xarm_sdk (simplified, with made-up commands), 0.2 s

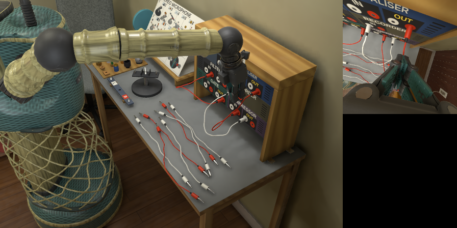R 900 -256 1117, 21 17 -96, 63 -78 0, 0. Camera 834 -1209 1827, -13 75 -65, 99 15 -3
arm.set_servo_cartesian([899.6, -255.6, 1116.9, 179.8, -15.6, 38.9])
arm.set_gripper_position(0)

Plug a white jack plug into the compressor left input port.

arm.set_servo_cartesian([852.9, -296.7, 1136.7, 179.8, -14.5, 44.8])
